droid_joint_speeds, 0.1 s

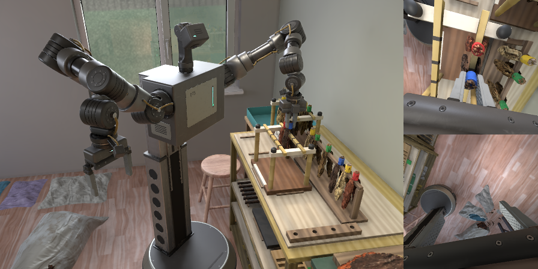R joints 15 136 -22 112 -69 40 104, 270 -599 404, 0 0 -100, 0 -100 0, 110. L joints 130 38 -126 127 -64 20 128, 432 275 275, -1 0 -100, 71 70 -1, 21. Torso joints 767. Camera 940 -1033 931, -55 70 -46, 79 61 -3

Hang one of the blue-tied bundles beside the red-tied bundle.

[-0.01, -0.01, 0.00, 0.00, 0.00, -0.01, 0.01, 0.00, -0.33, 0.08, 0.25, -0.02, -0.20, -0.18, -0.02, 0.83, 0.003]
